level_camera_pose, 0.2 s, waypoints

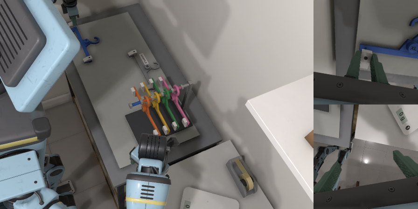R 50 991 335, -1 100 0, 77 1 -64, 110. L -332 1220 1207, 0 100 0, 36 0 -93, 20. Base. Camera 2072, 7 86 51, 100 -8 0
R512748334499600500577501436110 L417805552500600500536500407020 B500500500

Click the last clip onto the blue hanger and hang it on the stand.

R513748334 L418805552500600500542500409000
